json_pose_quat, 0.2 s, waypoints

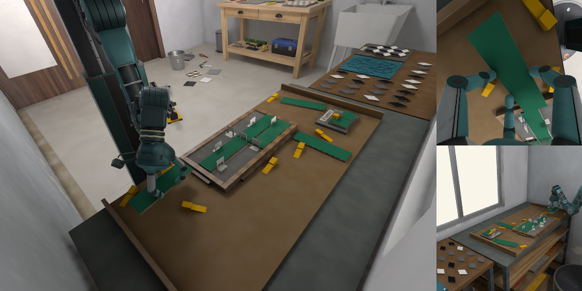R 449 -78 79, 0 0 -100, -68 74 0, 65, tips 0 -36 151, 42 24 153, -32 19 151. Base. Camera 896 -180 563, -64 43 -64, 60 80 -7
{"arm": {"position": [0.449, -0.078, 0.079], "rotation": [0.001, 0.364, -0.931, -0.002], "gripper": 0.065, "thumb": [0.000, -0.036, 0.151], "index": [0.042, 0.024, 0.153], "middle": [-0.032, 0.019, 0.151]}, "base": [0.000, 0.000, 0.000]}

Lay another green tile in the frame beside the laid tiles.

{"arm": {"position": [0.470, 0.035, 0.094], "rotation": [0.001, 0.368, -0.930, 0.001], "gripper": 0.050, "thumb": [0.000, -0.032, 0.150], "index": [0.025, 0.014, 0.150], "middle": [-0.024, 0.014, 0.149]}, "base": [0.000, 0.000, 0.001]}
